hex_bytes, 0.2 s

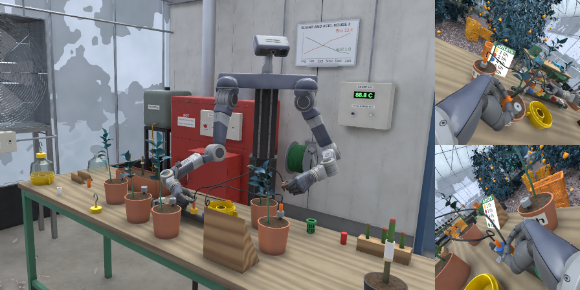R -81 526 1495, 88 34 -32, -34 -1 -94, 0, tips 18 39 106, 19 52 107, 7 45 63, -10 43 56, -22 42 51. L 290 443 1489, -84 45 30, 33 0 94, 2, tips 18 -34 106, 18 -57 108, 6 -46 62, -10 -44 56, -22 -42 51. Base. Camera 624, 0 18 98, 100 -3 0

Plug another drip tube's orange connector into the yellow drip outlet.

7B67E5824800800800FF7800800800800800800800800800800800800800800800800800800800800800FF2800800800800800800800800800800800800800800800800800800
